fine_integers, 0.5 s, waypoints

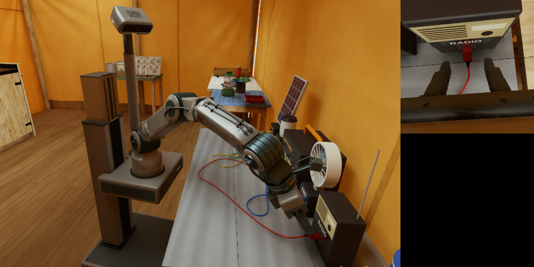R 692 -399 85, 55 9 -83, 15 -99 -1, 50. Base. Camera 549 -934 511, -22 90 -37, 97 25 2
69183,-39856,8524,-29461,-2212,-8937,4973,0,0,0

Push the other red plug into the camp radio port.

61848,-41038,15826,-29461,-2213,-8911,4973,1,0,-3
